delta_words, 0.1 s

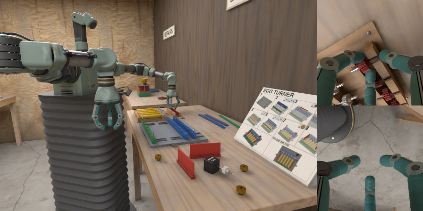R -190 222 709, 0 100 -1, 15 -1 -99, 37, tips 0 -26 146, 23 13 147, -23 13 147. L 102 348 1551, 0 100 -1, 97 0 24, 27, tips 0 25 147, 17 -9 146, -18 -10 147. Base. Camera 387, 0 21 98, 100 2 0

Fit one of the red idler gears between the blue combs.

R right 0 close 1i500500500m500500500 L right 2 up 25 near 11 tipaway 0 close 15t500500500i489504495m507500497 B500500500
